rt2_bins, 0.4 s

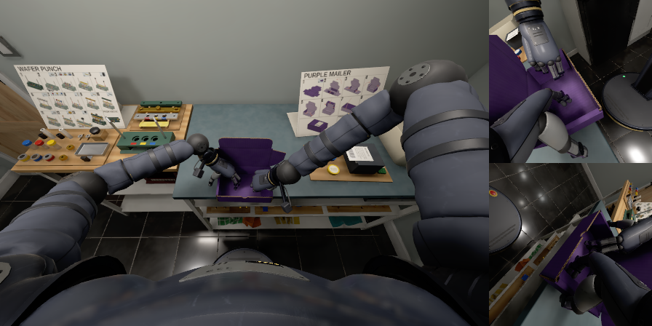R 411 -90 908, 29 -30 -91, 6 95 -29, 40, tips 14 19 124, 24 76 125, 6 73 125, -10 41 62, -21 40 56. L 422 89 909, -17 19 -97, 2 98 18, 90, tips 15 6 124, 24 -99 125, 6 -100 125, -10 -40 66, -21 -39 59. Base. Head 0 57. Camera 116 1 1548, 55 0 -84, 0 -100 0

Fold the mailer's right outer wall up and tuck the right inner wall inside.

0 127 125 129 128 128 128 225 129 137 126 128 122 127 128 122 127 127 129 127 128 128 127 128 128 128 128 128 128 1 128 128 128 128 128 128 128 128 128 128 128 128 128 128 128 128 128 128 128 128
